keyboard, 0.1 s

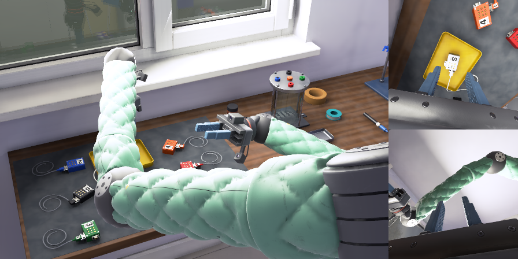R 27 752 1053, -83 -30 -48, 53 -9 -85, 36. L -203 829 1185, -1 100 0, 65 0 -76, 50. Camera 951, 0 58 82, 100 0 0

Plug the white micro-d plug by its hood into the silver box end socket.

L> d1 w1
